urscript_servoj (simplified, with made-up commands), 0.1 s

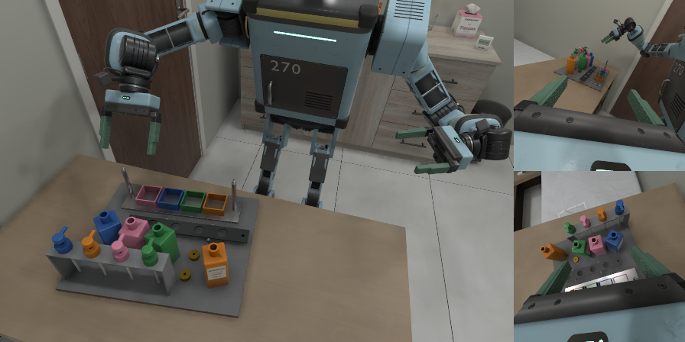R joints 77 57 -45 114 -124 81 44, 566 -307 1077, 64 9 -76, 6 -100 -7, 110. L joints -4 36 36 122 -54 77 -59, 331 324 1051, 38 -92 -7, -92 -39 8, 110. Torso joints 468. Base. Camera 1041 139 1560, -70 -20 -69, -30 95 3
right: servoj([1.3379, 0.9917, -0.7789, 1.9904, -2.1709, 1.4142, 0.7619])
right: rq_move(0)
left: servoj([-0.0627, 0.6342, 0.6311, 2.1213, -0.9442, 1.3405, -1.0362])
left: rq_move(0)
set_torso([0.468])
set_base([0.000, 0.000, 0.0000])

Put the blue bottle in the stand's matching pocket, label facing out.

right: servoj([1.3559, 0.9921, -0.7898, 1.9857, -2.1907, 1.4523, 0.7337])
left: servoj([-0.0613, 0.6352, 0.6334, 2.1233, -0.9424, 1.3398, -1.0343])
